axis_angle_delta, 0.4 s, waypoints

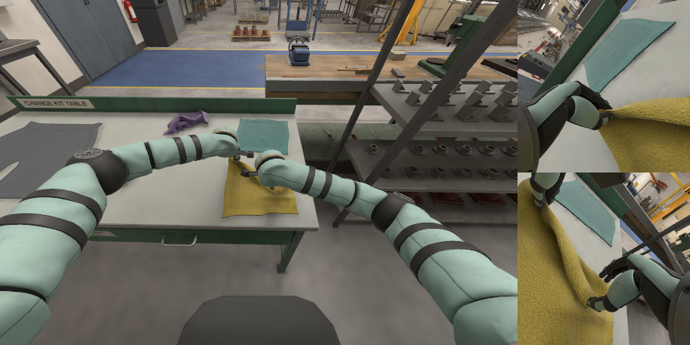R 521 -57 260, 0 0 -100, 93 -38 0, 40, tips 12 13 104, 18 65 105, 3 66 105. L 640 90 246, 0 0 -100, -100 0 0, 0, tips 13 -35 103, 18 -46 105, 5 -45 104. Base. Head 0 42. Camera 142 0 751, 65 0 -76, 0 -100 0

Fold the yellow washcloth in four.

right position: -0.3 0.4 -2.4; rotation: -0.01 0.02 -1.00 2.5; gripper: 4.0; thumb: 0.0 0.0 0.0; index: 0.0 0.0 0.0; middle: 0.0 0.0 0.0
left position: 0.0 0.0 0.0; thumb: 0.4 -3.2 -2.0; index: -0.3 2.3 -1.3; middle: -0.1 1.1 -0.6
head: -0.2 0.0
